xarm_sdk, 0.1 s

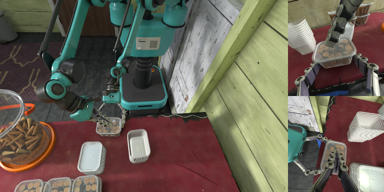R 733 -262 77, 7 59 -81, 99 -11 0, 0. L 716 -258 17, 88 -9 -47, -10 -99 0, 95. Camera 1036 -180 658, -60 12 -79, 11 99 7
right.set_servo_cartesian([733.2, -262.2, 77.4, 179.9, -36.1, 83.7])
right.set_gripper_position(0)
left.set_servo_cartesian([715.9, -258.2, 17.3, -179.9, -62.1, -5.8])
left.set_gripper_position(694)

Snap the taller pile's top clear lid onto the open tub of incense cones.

right.set_servo_cartesian([733.3, -262.4, 72.2, 179.9, -36.1, 83.7])
left.set_servo_cartesian([715.9, -258.2, 17.4, -180.0, -62.1, -5.8])
left.set_gripper_position(688)
